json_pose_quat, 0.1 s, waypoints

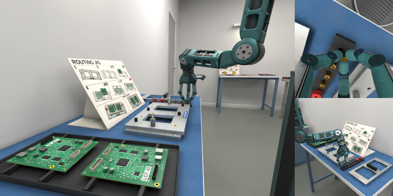R 347 -184 42, 0 0 -100, -6 100 0, 7, tips 0 -12 152, 11 6 152, -11 6 152. Base. Camera 188 687 232, 42 -88 -21, -90 -43 -2
{"arm": {"position": [0.347, -0.184, 0.042], "rotation": [0.001, 0.032, -0.999, 0.001], "gripper": 0.007, "thumb": [0.000, -0.012, 0.152], "index": [0.011, 0.006, 0.152], "middle": [-0.011, 0.006, 0.152]}, "base": [0.000, 0.000, 0.000]}

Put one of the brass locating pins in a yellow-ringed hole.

{"arm": {"position": [0.345, -0.161, 0.078], "gripper": 0.000, "thumb": [0.000, -0.006, 0.149], "index": [0.002, 0.001, 0.147], "middle": [-0.002, 0.002, 0.147]}, "base": [0.001, 0.000, -0.001]}
